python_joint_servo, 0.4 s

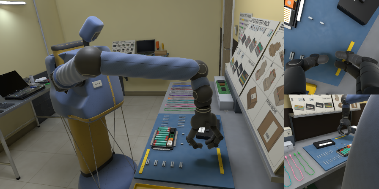R joints 111 19 -119 75 -72 24 102, 934 -118 869, 2 3 -100, 74 68 4, 17, tips 0 -20 159, 15 19 160, -15 19 161. Torso joints 526. Base. Camera 1243 -868 1454, -61 71 -36, 78 62 -10
arm.servo_j([1.939, 0.333, -2.069, 1.303, -1.261, 0.427, 1.787])
arm.gripper.move(0.017)
arm.move_thumb(0.000, -0.020, 0.159)
arm.move_index(0.015, 0.019, 0.160)
arm.move_middle(-0.015, 0.019, 0.161)
torso.move(0.526)
base.move(0.000, 0.000, 0.000)

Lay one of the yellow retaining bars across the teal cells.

arm.servo_j([1.896, 0.186, -2.151, 1.021, -1.277, 0.521, 1.945])
arm.move_thumb(0.000, -0.020, 0.158)
